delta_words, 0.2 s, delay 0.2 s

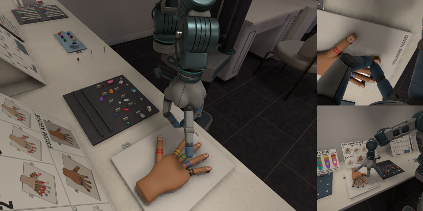R 99 415 349, 1 100 -10, 99 0 11, 1, tips 0 -8 158, 115 0 146, 0 12 158, -118 0 144. Base. Camera 510, 6 70 71, 100 -9 0

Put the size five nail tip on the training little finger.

R right 64 down 8 near 77 ccw 5 close 1t500503499i500500500m500496498r500500499 B500500500
